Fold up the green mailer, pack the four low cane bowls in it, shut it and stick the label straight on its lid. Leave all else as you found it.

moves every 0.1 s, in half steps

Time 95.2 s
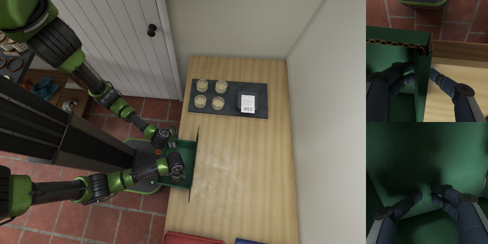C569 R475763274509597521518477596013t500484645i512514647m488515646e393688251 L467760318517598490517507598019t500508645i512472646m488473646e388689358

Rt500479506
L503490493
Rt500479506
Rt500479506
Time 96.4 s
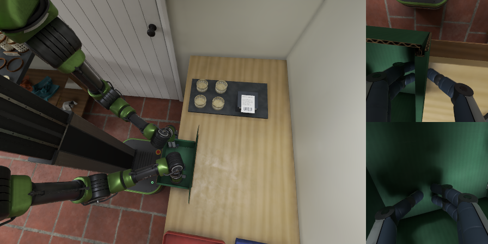C569 R475763274509597521518478596012t500485645i512514647m488515646e393688251 L467759319517598490517507598015t500506644i512474646m488475646e388689359

hold
Rt500477505
L505490493
Rt500478506 L505488493
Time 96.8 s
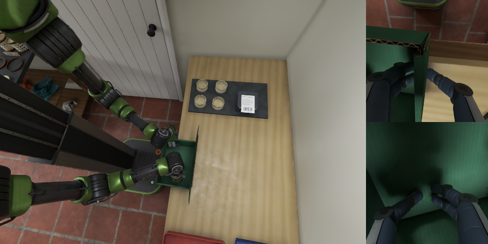C569 R475763274509597521518478596013t500485645i512514647m488515646e393688251 L467759319517598490517507598013t500505644i512475646m488476646e388689359

L505484493
Lt500476484m500514495
hold
Lt500477485
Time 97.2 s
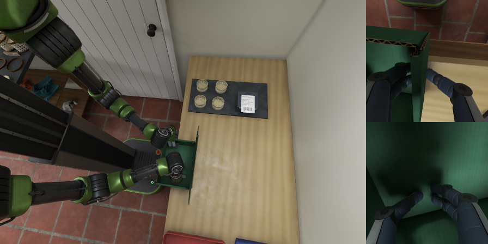C569 R475763274509597521518478596012t500485645i512514647m488515646e393688251 L467758319517598490517507598009t500504643i512477645m488478645e388689359

Lt500474484i500513496m500515495
hold
Lt500475485
Lt500475485m500513496
Rt500476505i500502500m500502500 L504490489
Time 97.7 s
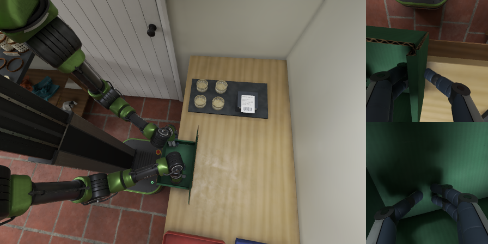C569 R475763274509597521518478596013t500485645i512514647m488515646e393688251 L467758320517598491517507598004t500502644i512481645m488481645e388689359

R498518498t500475505i500503500m500503500 Lt500475484
R498496498t500474505
R505486507518502497500 L515492492
R513484518538508494500 L528494496i500512496m500515494
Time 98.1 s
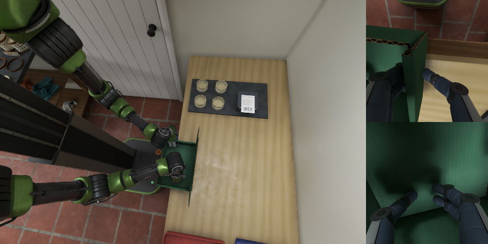C569 R475761275510597523518476595025t500475648i512517647m488517646e393688251 L468757319517598490517507598004t500499643i512479645m488479646e388689359

R520486527553514490500t500485502 L536498500t500477485i500515495m500519493
R524488537563516488500t500492501 L539500502
R527492542565516486500t500501500 L541502502
R529494546567516487500t500508499 L543502501
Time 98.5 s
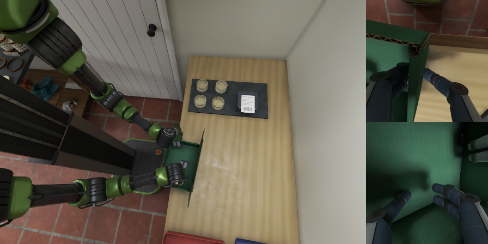C569 R480757281519583553523444580036t500464649i512517647m488518646e391688249 L475757319517598490517507598003t500500644i512480645m488478646e392689356

R532496552555514489500t500510499 L545502501
R539496557535508492500t500511498 L543502501
R542494562517504495500t500511498 L531502503
R543496566t500509497
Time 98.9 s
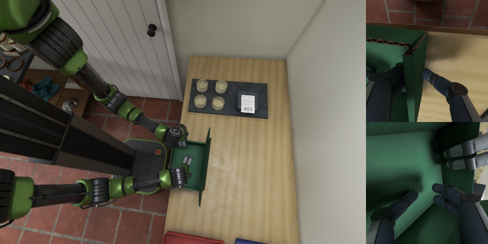C569 R487757291525570567525429566023t500477647i512517647m488518646e393688249 L482758319517598490517507598003t500498643i512478645m488478646e396689353

R543498568t500506498
R543500568
R534500551
R521500529
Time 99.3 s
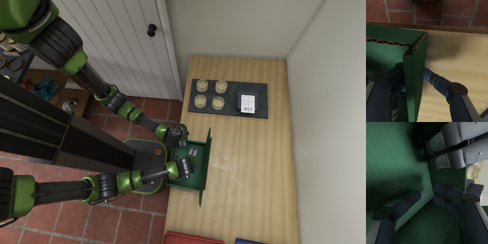C569 R494757300525570567524428565019t500481646i512517647m488518646e403685252 L482758319517598490517507598003t500498643i512478645m488478645e397689352

hold
hold
hold
Lt500478486i500516495m500521493
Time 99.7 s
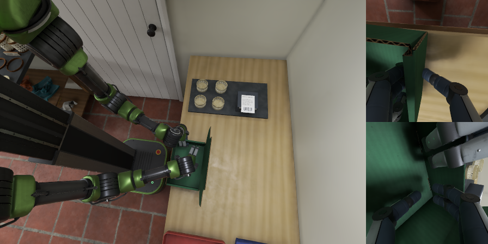C569 R495757302525570567524428565019t500481646i512517647m488518646e404685253 L482758319517598490517507598003t500498643i512478645m488478645e397689352

hold
hold
R496498501 L496498501
hold
hold
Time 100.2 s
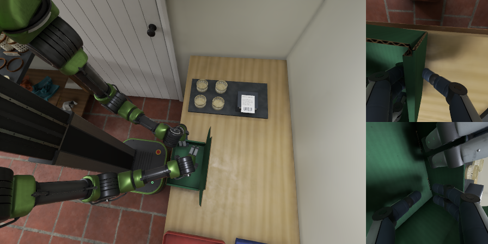C569 R495757302525570567524428565019t500481646i512517647m488518646e404685253 L482758319517598490517507598003t500498644i512478645m488478646e396689353

hold
hold
hold
B504505500
B512514500
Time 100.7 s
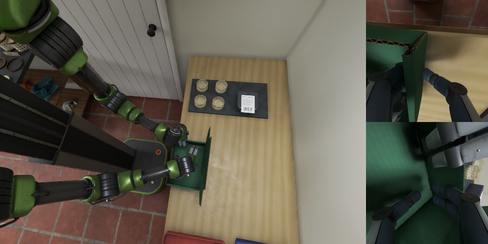C569 R494757302525570567524428565019t500481646i512517647m488518646e404685254 L482758319517598490517507598003t500498644i512478645m488478646e397689353

B520524500
B521526500
B516519500
hold
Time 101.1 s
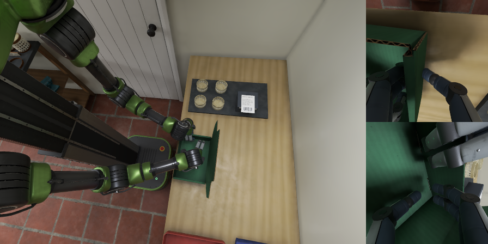C569 R505757311525570567525429565019t500481646i512517647m488518646e413685262 L492758329517598489517508598003t500498644i512478645m488478646e406689361

hold
hold
hold
hold
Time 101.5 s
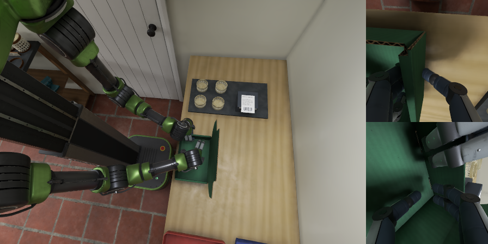C569 R503756309525569567524428565019t500481646i512517647m488518646e413685261 L491757327518598490517507598003t500498644i512478645m488478646e406689361

hold
hold
hold
hold
